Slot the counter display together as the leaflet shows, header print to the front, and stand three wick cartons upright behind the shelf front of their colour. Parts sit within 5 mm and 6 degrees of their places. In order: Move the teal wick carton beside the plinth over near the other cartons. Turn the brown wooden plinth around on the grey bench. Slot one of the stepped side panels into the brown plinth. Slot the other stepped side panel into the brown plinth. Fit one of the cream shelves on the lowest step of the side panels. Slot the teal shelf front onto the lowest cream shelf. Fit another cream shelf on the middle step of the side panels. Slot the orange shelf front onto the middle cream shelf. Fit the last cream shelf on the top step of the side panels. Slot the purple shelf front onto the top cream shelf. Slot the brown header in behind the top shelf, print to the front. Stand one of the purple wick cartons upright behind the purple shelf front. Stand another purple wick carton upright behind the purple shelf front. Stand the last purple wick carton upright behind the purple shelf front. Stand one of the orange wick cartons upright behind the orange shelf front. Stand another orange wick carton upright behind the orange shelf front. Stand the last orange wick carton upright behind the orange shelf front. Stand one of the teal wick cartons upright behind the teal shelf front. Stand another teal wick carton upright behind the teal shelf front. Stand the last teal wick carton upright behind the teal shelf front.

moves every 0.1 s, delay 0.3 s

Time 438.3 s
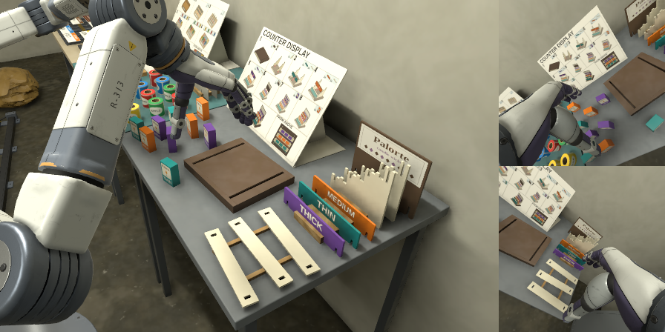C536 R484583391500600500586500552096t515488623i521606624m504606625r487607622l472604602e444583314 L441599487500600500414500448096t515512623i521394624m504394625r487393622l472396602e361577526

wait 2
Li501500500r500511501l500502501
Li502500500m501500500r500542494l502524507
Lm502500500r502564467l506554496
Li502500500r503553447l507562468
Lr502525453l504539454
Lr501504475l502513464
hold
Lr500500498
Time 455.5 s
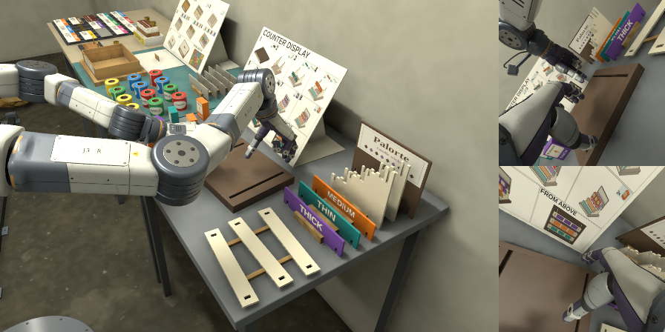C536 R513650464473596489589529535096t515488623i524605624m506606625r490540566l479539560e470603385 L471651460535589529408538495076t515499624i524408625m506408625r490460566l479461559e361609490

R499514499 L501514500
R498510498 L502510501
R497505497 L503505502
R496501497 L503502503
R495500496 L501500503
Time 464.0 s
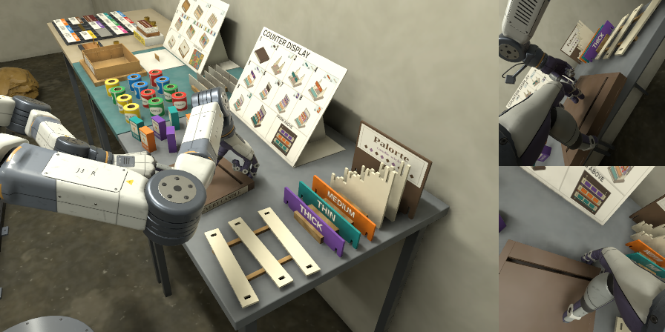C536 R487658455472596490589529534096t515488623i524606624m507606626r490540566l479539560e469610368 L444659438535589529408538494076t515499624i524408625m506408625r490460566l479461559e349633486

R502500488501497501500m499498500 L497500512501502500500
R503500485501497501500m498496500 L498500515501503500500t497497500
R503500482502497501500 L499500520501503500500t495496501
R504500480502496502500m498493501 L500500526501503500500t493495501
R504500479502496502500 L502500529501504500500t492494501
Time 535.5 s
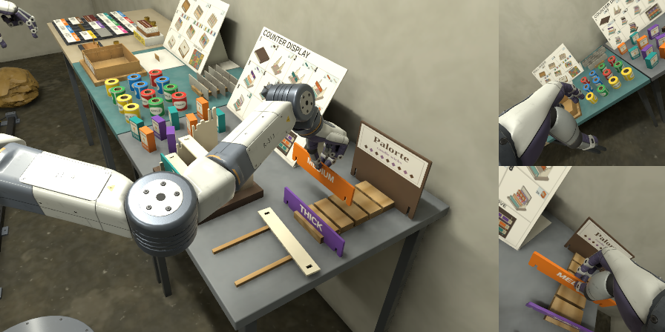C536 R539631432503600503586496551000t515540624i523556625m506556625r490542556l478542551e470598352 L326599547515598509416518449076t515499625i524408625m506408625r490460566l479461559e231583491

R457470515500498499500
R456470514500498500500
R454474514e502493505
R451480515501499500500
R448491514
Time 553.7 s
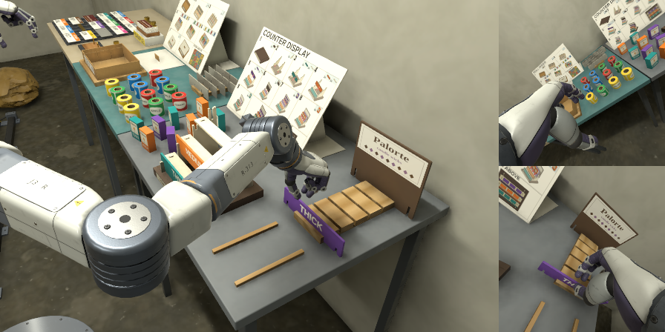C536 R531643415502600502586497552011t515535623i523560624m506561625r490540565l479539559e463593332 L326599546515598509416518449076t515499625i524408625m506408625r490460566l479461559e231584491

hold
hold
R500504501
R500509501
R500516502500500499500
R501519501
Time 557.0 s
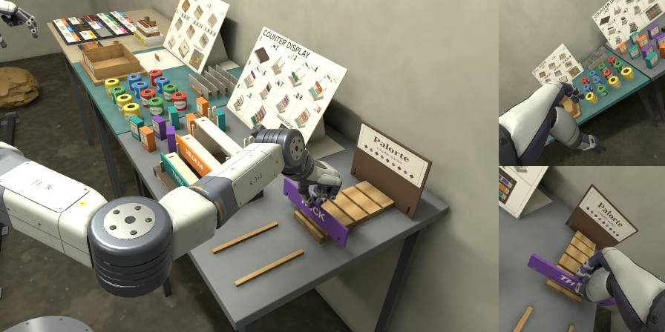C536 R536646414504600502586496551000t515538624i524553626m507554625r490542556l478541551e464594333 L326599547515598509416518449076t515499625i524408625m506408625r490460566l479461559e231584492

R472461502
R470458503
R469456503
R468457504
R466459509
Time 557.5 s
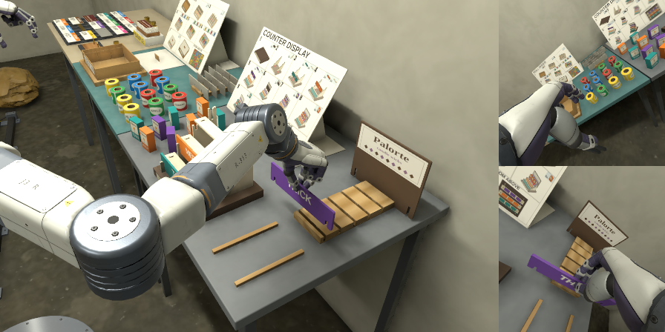C536 R528635414504600502586495551000t515538624i524553626m507554625r490543556l478541551e462590329 L326599546515598509416518449076t515499625i524408625m506408625r490460566l479461559e231584492

R464463514501499501500
R463471522
R462479530e513507522
R463488537
R464494541500499500500
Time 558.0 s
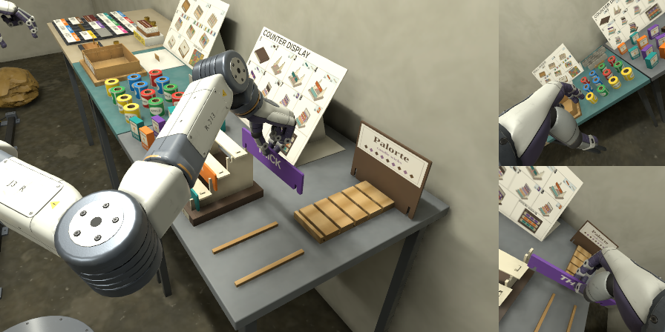C536 R509612419504600503585495552000t515538624i524553626m507554625r490543556l478541551e461586327 L326599546515598509416518449076t515499625i524408625m506408625r490460566l479461559e231584492

R465500542
R466503542
R467507542m499495498
R468511542
R471515538
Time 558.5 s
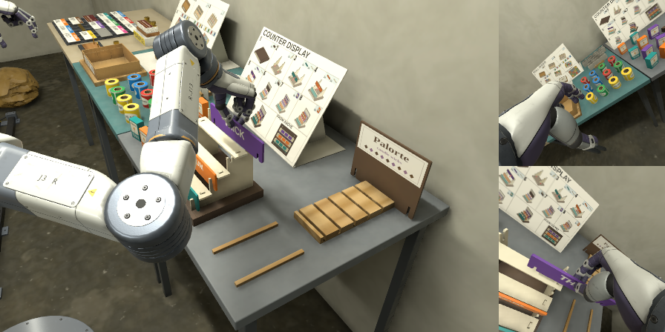C536 R491608438504600504585495553000t515538624i524553626m507554625r490543556l478541551e468592343 L326599547515598509416518449076t515499625i524408625m506408625r490460566l479461559e231583491

R476516532
R486516519
R494515507
R499510500
hold
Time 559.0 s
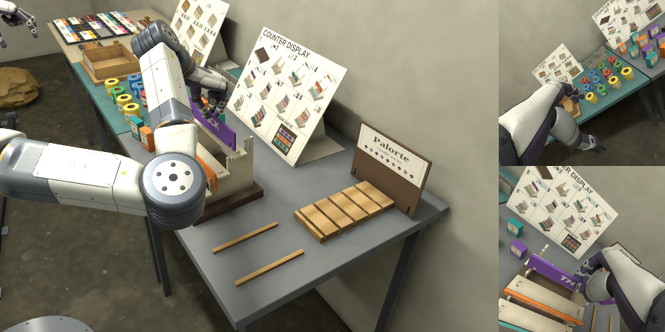C536 R477614456504600504585495553000t515538624i524553626m506554625r490543556l478541551e472599365 L326599547515598509416518449076t515499625i524408625m506408625r490460566l479461559e231583491

hold
hold
R501502502500501499500
R501505502500503499500
R501508502
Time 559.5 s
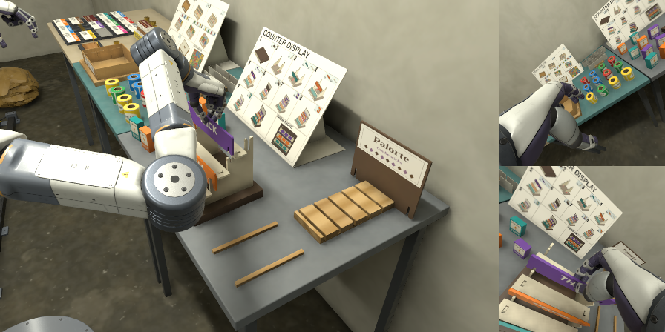C536 R476617457504600504585495553000t515538624i524553626m506554625r490543556l478541551e471601366 L326599546515598509416518449076t515499625i524408625m506408625r490460566l479461559e231583491

R501509501500501499500e500500498
R501510501
R501510500
R501510501
R501509501
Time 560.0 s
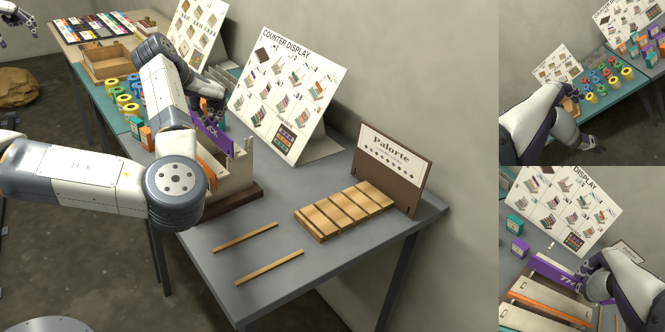C536 R476620458505600503586494550000t515538624i524553626m506554625r490543556l478541551e471602367 L326599547515598509416518449076t515499625i524408625m506408625r490460566l479461559e231583491

R501509501
R500510500
R500511499i498491496
R500510499
hold
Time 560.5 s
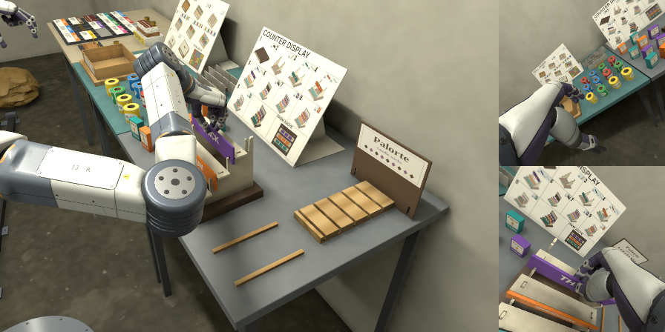C536 R477625458505600504586493551000t515538624i524553626m506554625r490543556l478541551e471603366 L326599547515598509416518449076t515499625i524408625m506408625r490460566l479461559e231583491

R500502500
hold
hold
Rt501507498i499496499m500497499
Rt500499500i500499500m500499500
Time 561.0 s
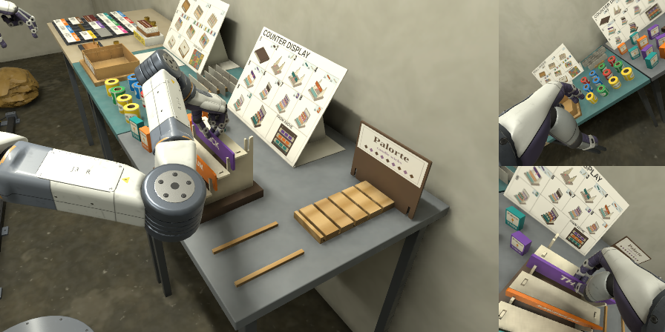C536 R477628458505600504586493550000t515538624i524553625m506554625r490543556l478541551e471604364 L326599547515598509416518449076t515499625i524408625m506408625r490460566l479461559e231583491

Rt500498500i500502500m500502500
Rt500496500i500504500m500504500
Rt500495500i500510501m500507500r500499502l500499502
Ri500507500r500496503l500499504
Rt500498500r500499505l500499503
Rr500499503l501499505
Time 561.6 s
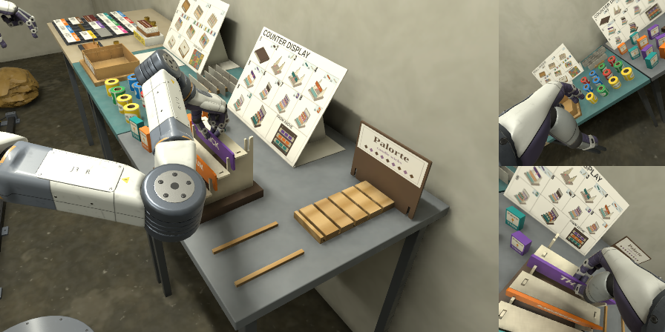C536 R477628458505600504586493551005t514535624i524555626m506556625r490543556l478541551e471604364 L326599546515598509416518449076t515499625i524408625m506408625r490460566l479461559e231583491

R500497500t501501500r500501505l501499504
R500492500r500499505l501499504
R507485499r500499505l500500502
R519480497r500500502l500500501
R533479493t500496500i500504500m500504500r500500501
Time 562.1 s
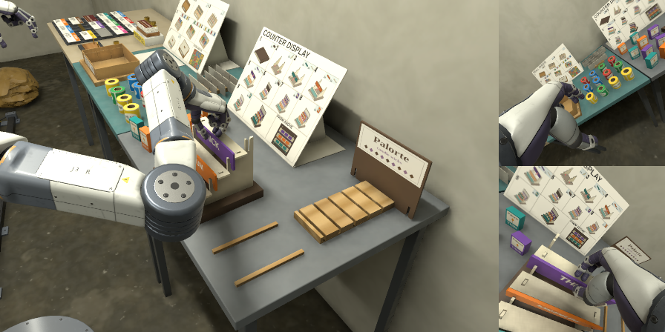C536 R477628458505600504586494551015t515532624i524562626m506561626r490541561l479540557e471604364 L326599547515598509416518449076t515499625i524408625m506408625r490460566l479461559e231583491

R544482491
R551487490501500498500
R553491490501500495500
R553496490501499492500e499495487
R552499491501499491500e499495489
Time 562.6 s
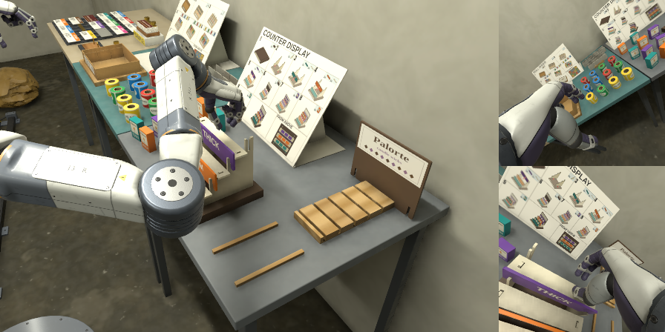C536 R488620456505600503586494551020t515530625i524564625m506564626r490540566l478539559e471600362 L326599547515598509416518449076t515499625i524408625m506408625r490460566l479461559e231583491

R553500491502499490500
R553501492502499490500
R554502491502499489500
R553501491502499489500
R553501491502499490500
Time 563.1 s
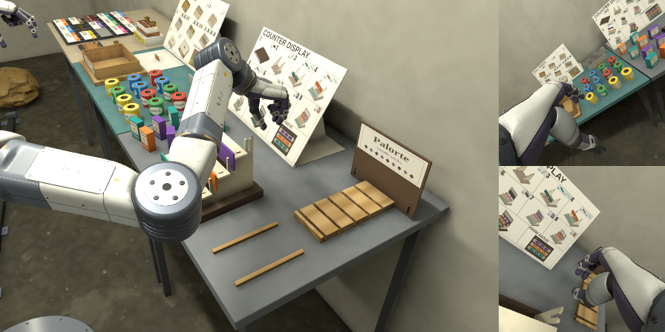C536 R513617451515599505584484551022t515528625i524566626m506565626r490540566l478539559e471598357 L326599547515598509416518449076t515499625i524408625m506408625r490460566l479461559e231583491

R552501492501499490500
R553502493501499489500
R553502494502499489500
R553502493502499489500e502500515
R553502493502499489500
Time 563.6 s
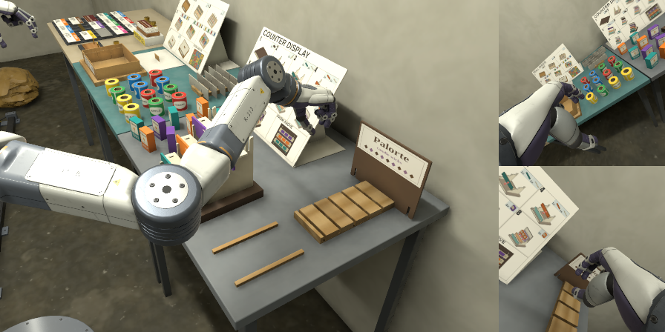C536 R543617447533594508579468553022t515528625i524566626m506565626r490540566l478539559e471599358 L326599546515598509416518449076t515499625i524408625m506408625r490460566l479461559e231583491

R550502494502499490500
R547503496502499491500
R538502497501499492500
R526501499501499494500
R514500500
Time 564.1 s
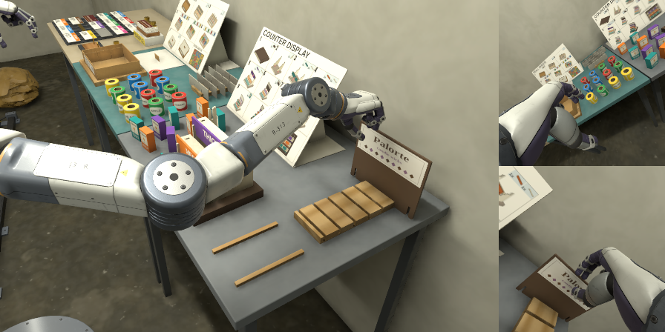C536 R568618443547587511572454553022t515528625i524566626m506565626r490540566l478539559e472599367 L326599546515598509416518449076t515499625i524408625m506408625r490460566l479461559e231583491

R505500500500500498500
hold
hold
hold
R500505501
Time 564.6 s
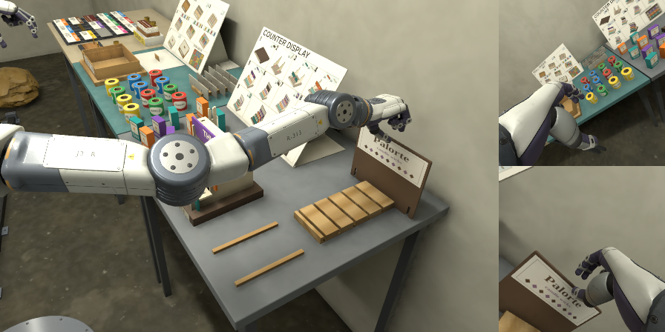C536 R582618442555582513566447553022t515528625i524566626m506565626r490540566l478539559e472598377 L326599547515598509416518449076t515499625i524408625m506408625r490460566l479461559e231583491

R500510502
R500517502
R500520502
R500519501
R500513500t500506500i500494500m500494500
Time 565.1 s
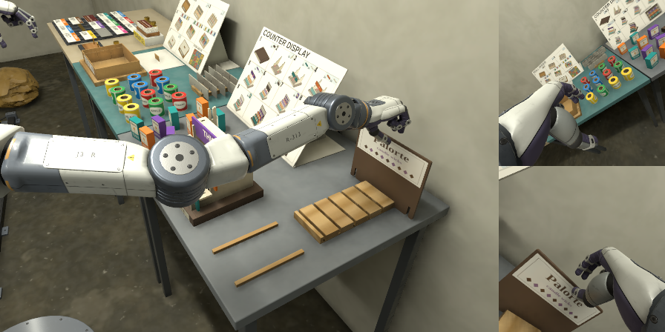C536 R582620442556582513566447553022t515528625i524566626m506565626r490540566l478539559e472599377 L326599546515598509416518449076t515499625i524408625m506408625r490460566l479461559e231583491

R501506498
R501502498t500506500i500494500m500494500
Rt500505500i500494500m500494500
Rt500505500i500494500m500494500
Rt500505500i500494500m500494500
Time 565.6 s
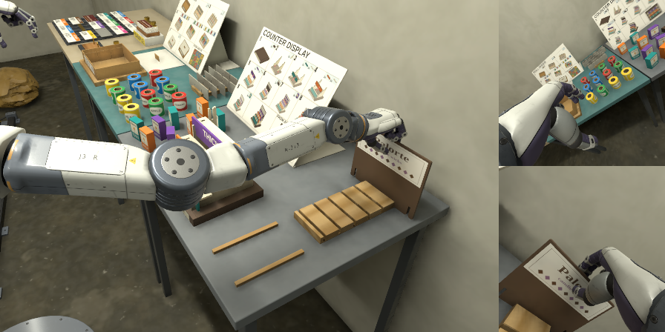C536 R583628443556582513566447553014t515532625i524562626m506561626r490540566l478539559e471601379 L326599547515598509416518449076t515499625i524408625m506408625r490460566l479461559e231583491

Rt500502499i500497499
Rt501508497i499495498m500498498
Rt501515495i498493497m500496497r500500497l501500498
Rt502519493i498492497m500494496
Rr500500497l501500497
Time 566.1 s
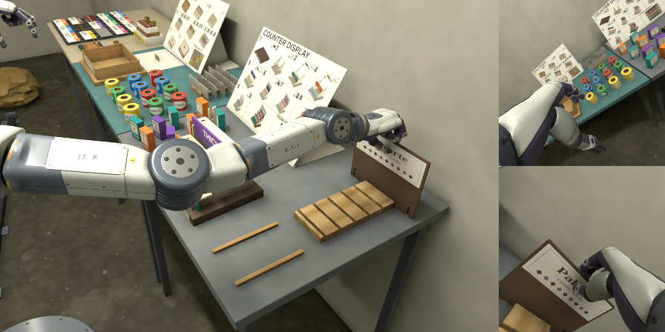C536 R583627442556582513566447553006t515535625i525557627m506554626r490540566l478539559e471601379 L326599546515598509416518449076t515499625i524408625m506408625r490460566l479461559e231583491

Rr500500497
Rr500500497l500500498
R500497500r500500497l500500498
R500493500
R500487500501500499500r500501497l500501498
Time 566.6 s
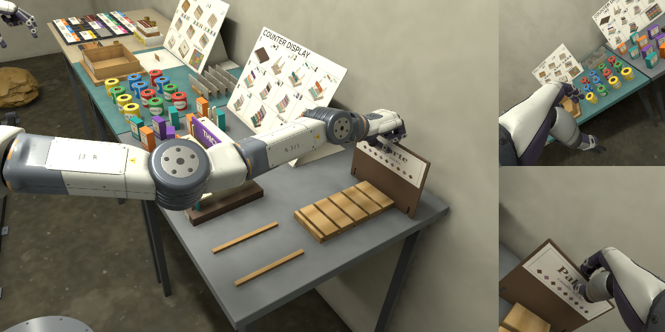C536 R583628442555582513566447553003t515537624i524555625m507554625r490540563l479539557e471601379 L326599546515598509416518449076t515499625i524408625m506408625r490460566l479461559e231583491

R500482500
R500483500l500501498
R501488500m499493496r499501498l500501498
R500495500
hold
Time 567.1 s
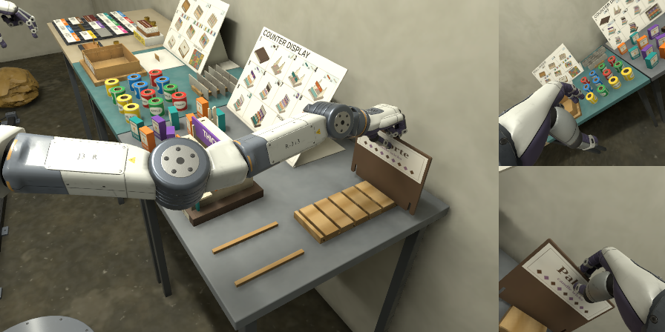C536 R583625442556582513566447553003t515537624i524555625m507554625r491540559l479540554e471600378 L326599547515598509416518449076t515499625i524408625m506408625r490460566l479461559e231583491

R500500500r500502499l500501499
hold
hold
R494496501
R486492502
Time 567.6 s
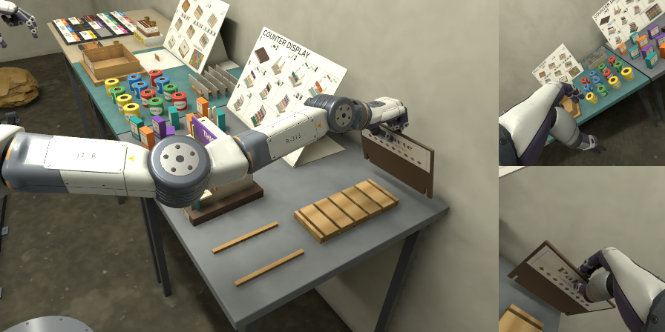C536 R583620442556582513566446553000t515538624i524554625m507553624r490542556l478541551e472599378 L326599547515598509416518449076t515499625i524408625m506408625r490460566l479461559e231583491

R474485503499500501500e501500471
R463478505
R455474507499500502500
R450473509499500502500
R449473511498500503500
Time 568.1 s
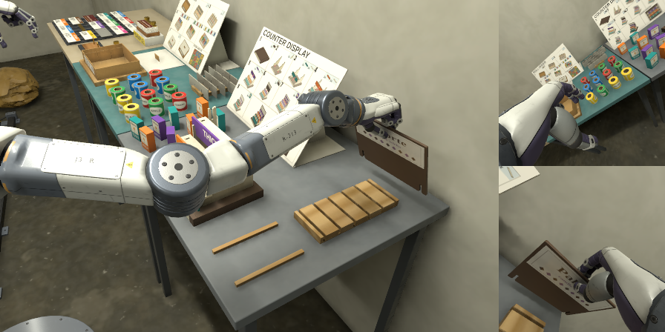C536 R578617443556582513566447553000t515538624i524554625m507553624r490543556l478542551e472600371 L326599547515598509416518449076t515499625i524408625m506408625r490460566l479461559e231583491

R448474512497500505500
R447475514497500506500
R447477514496500507500
R447478515496500507500e503489510
R447477516496500507500e503488514
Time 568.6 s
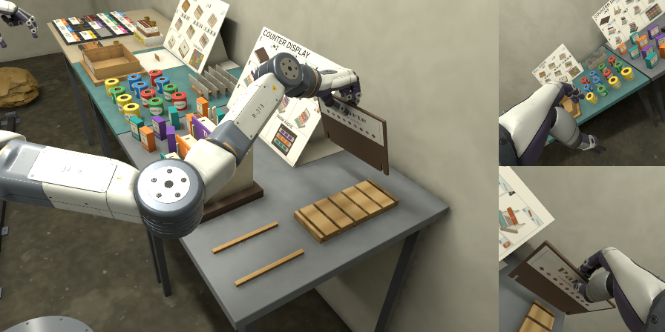C536 R553604447553584511568451554000t515538624i524554625m507553624r490543556l478542551e471598359 L326599546515598509416518449076t515499625i524408625m506408625r490460566l479461559e231584492

R447477516496500508500
R447477516495500508500
R446478516495500508500
R446478516495500507500
R447478516496500507500
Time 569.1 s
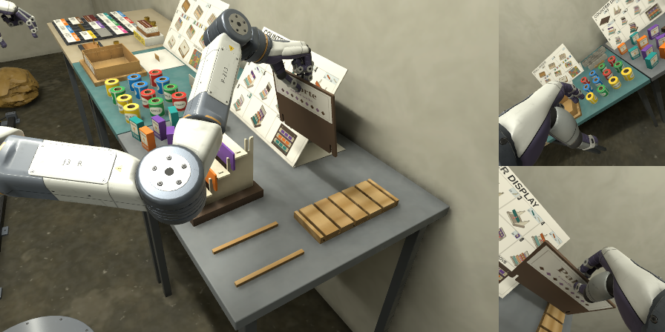C536 R526593454543590505573462556000t515538624i524554625m507553624r490543556l478542551e472593363 L326599546515598509416518449076t515499625i524408625m506408625r490460566l479461559e231583491

R448479516496500507500e499484533
R451485514496500506500
R456492512496500505500
R472503508
R489511503
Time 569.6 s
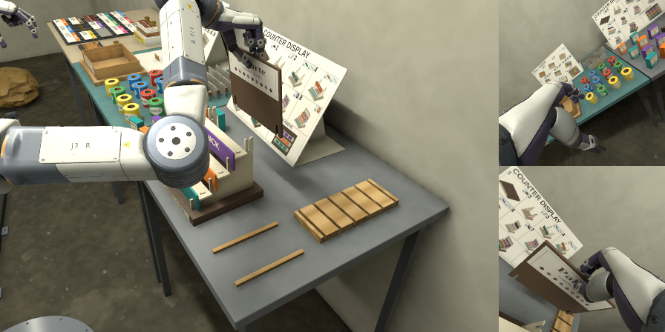C536 R499583462532595498577475558000t515538624i524554625m507553624r490543556l478542551e473588378 L326599547515598509416518449076t515499625i524408625m506408625r490460566l479461559e231583491

R499511500500500501500
hold
hold
Rt501516494i499495498m499494498
hold
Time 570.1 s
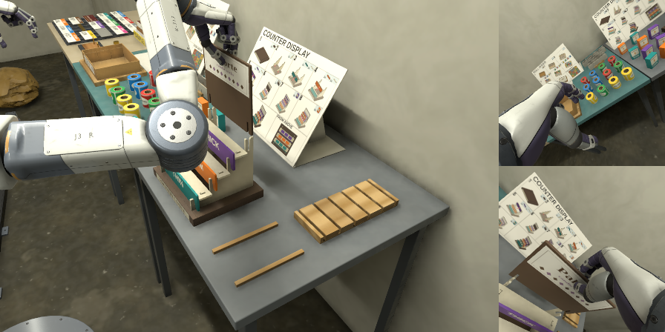C536 R487584465528596495578480559000t515538624i524554625m507553624r490543556l478542551e472587385 L326599547515598509416518449076t515499625i524408625m506408625r490460566l479461559e231583491

R501502500
R501505500499500501500
R501507500499499502500
R500508500
R500509499
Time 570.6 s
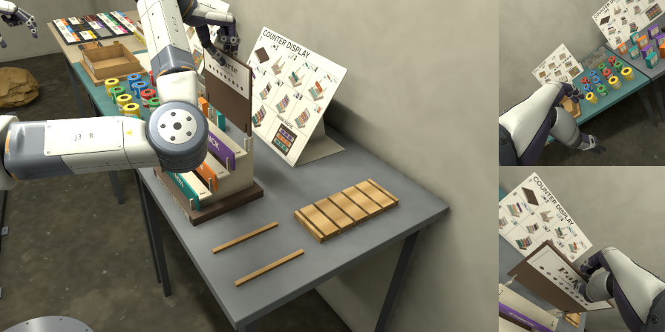C536 R487584465528596495578480559000t515538624i524554625m506554625r490543556l478542551e472587385 L326599547515598509416518449076t515499625i524408625m506408625r490460566l479461559e231583491

R500512499
R500513500
R500513501
R500510501500500500500
hold
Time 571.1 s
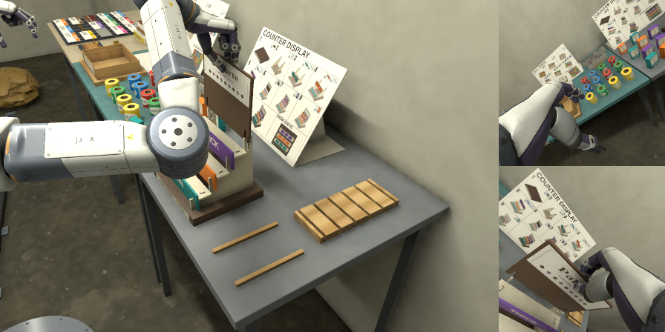C536 R487588464526596495578482559000t515538624i524554625m506554625r490543556l478542551e472589383 L326599547515598509416518449076t515499625i524408625m506408625r490460566l479461559e231583491

hold
R499502501
hold
R500501501t502514495m499492496
R500497501
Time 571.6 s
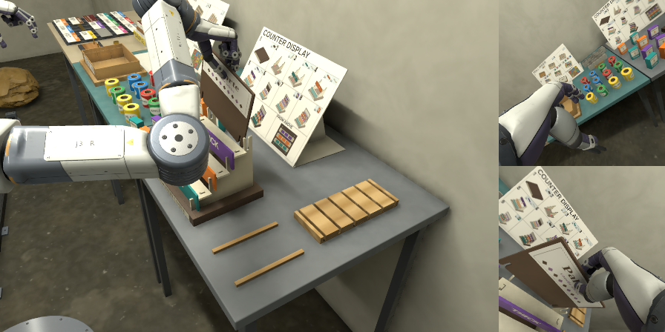C536 R487592464526596495578482559000t515539624i524554625m506554626r490543556l478542551e472591382 L326599546515598509416518449076t515499625i524408625m506408625r490460566l479461559e231583491

R500492501
R500487501
R500484500
R499484500
R499486500
R500492500
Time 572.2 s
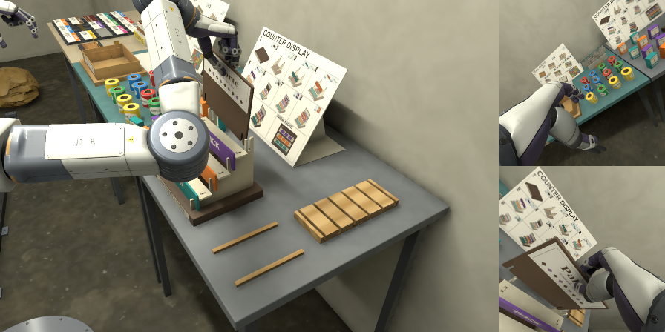C536 R487589465526596495578482559000t515539624i524554625m506554625r490543556l478542551e472590383 L326599547515598509416518449076t515499625i524408625m506408625r490460566l479461559e231583491

hold
hold
hold
hold
R500500500498500499500
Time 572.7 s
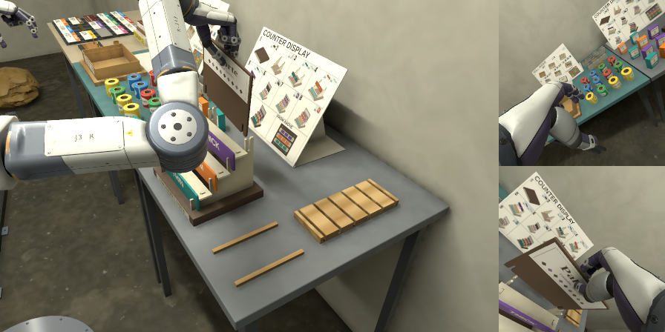C536 R487584465526596495578482559000t515539624i524554625m506554625r490543556l478542551e472587385 L326599547515598509416518449076t515499625i524408625m506408625r490460566l479461559e231583491

R500500501495500498500
R499500502492500496500
R499501502490501495500e499490509
R499501501491500495500
R499500500493500497500e499490503
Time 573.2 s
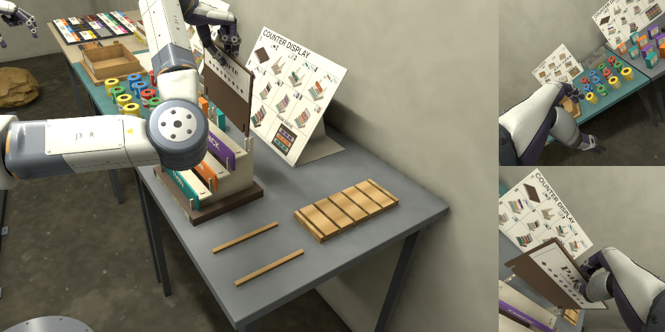C536 R487584465527596492578483560000t515539624i524554625m506554625r490543556l478542551e472587386 L326599546515598509416518449076t515499625i524408625m506408625r490460566l479461559e231583491

hold
R500500500
hold
hold
R500502500500500499500
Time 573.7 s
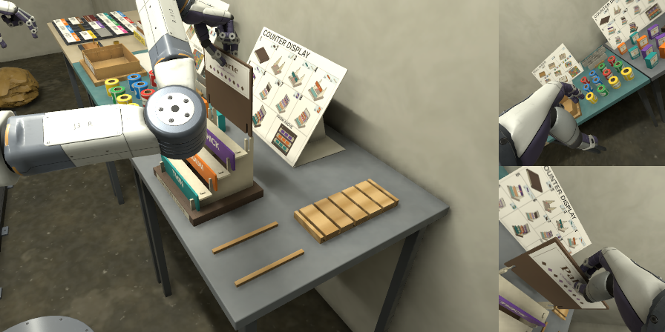C536 R487584464533592480577486562000t515539624i524554625m506554625r490543556l478542551e471582389 L326599546515598509416518449076t515499625i524408625m506408625r490460566l479461559e231583491

R500505501
R500507501
R500508500
R500507500
R500506500
